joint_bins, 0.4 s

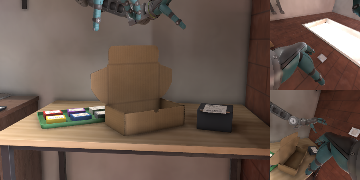R joints -2 45 -48 140 15 -44 37, 306 0 1149, 5 45 -89, 78 54 31, 96, tips 15 -12 123, 21 106 124, 4 106 125, -13 107 122. L joints 7 58 -44 111 53 26 -23, 516 162 1193, 79 -43 -43, -22 46 -86, 96, tips 15 12 123, 21 -106 124, 4 -106 125, -13 -107 122. Torso joints 617. Base. Camera 439 -798 1095, -9 98 -17, 100 10 0

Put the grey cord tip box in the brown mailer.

128 128 128 128 128 128 128 255 128 128 128 128 128 128 128 128 128 128 128 128 128 128 128 128 128 128 128 255 128 128 128 128 128 128 128 128 128 128 128 128 128 146 128 145
